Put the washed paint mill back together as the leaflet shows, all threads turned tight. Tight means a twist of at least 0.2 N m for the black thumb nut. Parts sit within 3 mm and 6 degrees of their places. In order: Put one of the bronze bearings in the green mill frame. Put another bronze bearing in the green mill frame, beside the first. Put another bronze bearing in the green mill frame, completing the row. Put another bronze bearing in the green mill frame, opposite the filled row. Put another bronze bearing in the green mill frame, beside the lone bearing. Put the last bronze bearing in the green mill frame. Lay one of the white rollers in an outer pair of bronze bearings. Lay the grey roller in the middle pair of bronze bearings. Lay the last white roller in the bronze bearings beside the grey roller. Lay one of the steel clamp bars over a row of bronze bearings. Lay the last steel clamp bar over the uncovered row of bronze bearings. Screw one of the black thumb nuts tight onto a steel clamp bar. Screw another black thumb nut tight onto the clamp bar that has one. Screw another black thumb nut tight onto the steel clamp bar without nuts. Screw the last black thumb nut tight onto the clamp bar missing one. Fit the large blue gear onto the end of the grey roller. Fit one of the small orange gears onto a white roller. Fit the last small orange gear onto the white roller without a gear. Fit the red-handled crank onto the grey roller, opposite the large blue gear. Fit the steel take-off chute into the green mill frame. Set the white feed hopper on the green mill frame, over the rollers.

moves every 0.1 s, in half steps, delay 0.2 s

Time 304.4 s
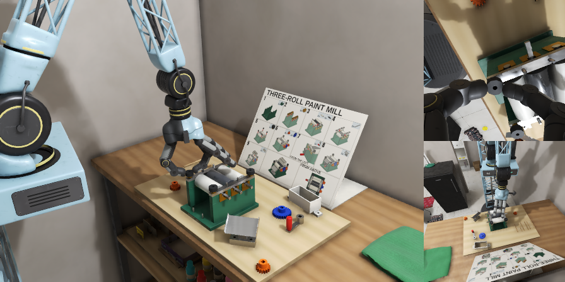C524 R475645522505600500600495501019t500479663i530624657m500521664r470626655e436467503

R502502501498608499500
R503502502497608500500e474512550
R503504502500608500500
R503504500500608500500
R502502501500608500500
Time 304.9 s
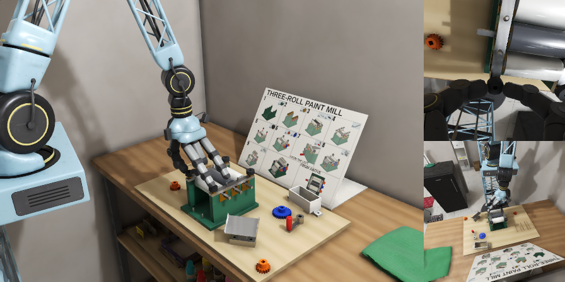C524 R475645522502600496562495421019t500479663i530624657m500521664r470626655e430469513

R502502501498608499500
R501502498498608499500
R501504498500608500500
R501504498500606500500
R501502498499588502500
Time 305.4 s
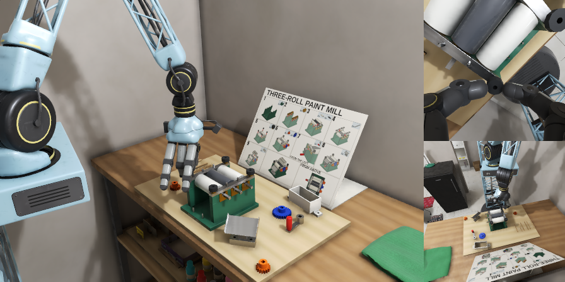C524 R475645522498600495455495411019t500479663i530624657m500521664r470626655e422474528

R498502499499566502500
R498504499500536500500
R500502497500512500500
hold
hold
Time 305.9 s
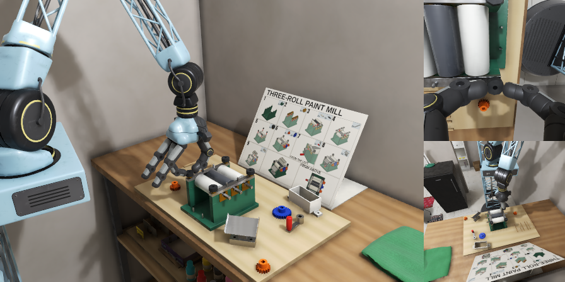C524 R476645522495600497417494444019t500479663i530624657m500521664r470626655e420476534

Rt500503499m500498500
Rt500501500m500499500
Rt500499500m500501500
R498502499500498500500
R498502499500484500500t500499500m500501500
R498502499500466500500t500499500m500502500
R500502500500434500500t500497500m500503500
